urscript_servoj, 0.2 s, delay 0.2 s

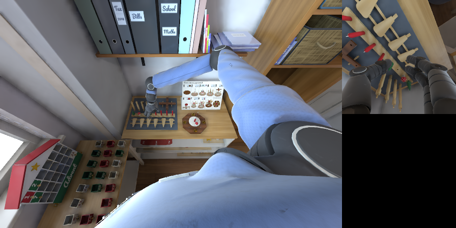R joints 80 32 -110 97 -58 -18 35, 765 -116 146, 16 8 -98, -46 89 -1, 36, tips 0 -30 177, 15 29 178, -15 28 179. Torso joints 931. Base. Head -23 53. Camera 127 -35 978, 55 -23 -80, -39 -92 0
servoj([1.3968, 0.5588, -1.9171, 1.6966, -1.0042, -0.3185, 0.6066])
rq_move(195)
set_thumb([0.000, -0.030, 0.177])
set_index([0.015, 0.029, 0.178])
set_middle([-0.015, 0.028, 0.179])
set_torso([0.931])
set_base([0.000, 0.000, 0.0000])
set_head([-0.4032, 0.9263])

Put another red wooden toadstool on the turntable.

servoj([1.3730, 0.3680, -1.9076, 1.4052, -0.9931, -0.2426, 0.5477])
rq_move(196)
set_thumb([0.000, -0.030, 0.176])
set_torso([0.932])
set_base([0.000, 0.000, 0.0001])
set_head([-0.4008, 0.9247])
